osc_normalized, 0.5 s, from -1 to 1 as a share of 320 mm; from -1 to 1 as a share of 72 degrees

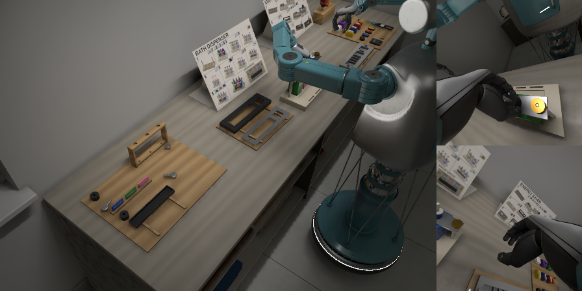R 618 -168 243, -1 0 -100, 98 20 -1, 28, tips 15 25 124, 24 68 126, 7 68 125. L 528 142 159, -1 0 -100, 41 91 -1, 24, tips 16 -26 124, 25 -65 126, 6 -66 126. Base. Camera -560 1183 1139, 61 -34 -72, -48 -87 1

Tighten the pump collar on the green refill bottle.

[0.000, 0.000, 0.000, 0.000, 0.000, 0.000, 0.42, 0.000, 0.000, 0.000, 0.000, 0.000, 0.000, 0.000, 0.000, 0.000, 0.000, -0.001, -0.003, 0.006, -0.003, 0.189, 0.42, -0.004, 0.081, 0.026, 0.007, -0.049, 0.013, 0.001, -0.046, 0.017, 0.000, 0.000, 0.000]
